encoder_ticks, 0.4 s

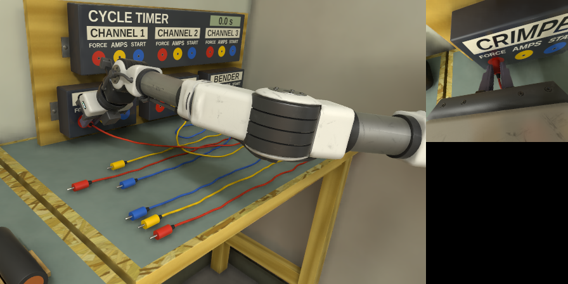R joints -41 96 95 71 93 39 -13, 1021 3 73, 71 -27 -65, -37 -93 -1, 15. Torso joints 626. Base. Camera 474 673 378, 29 -88 -38, -93 -35 9
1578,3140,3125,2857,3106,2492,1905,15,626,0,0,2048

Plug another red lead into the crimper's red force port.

1576,3138,3124,2859,3105,2489,1910,26,626,0,0,2048
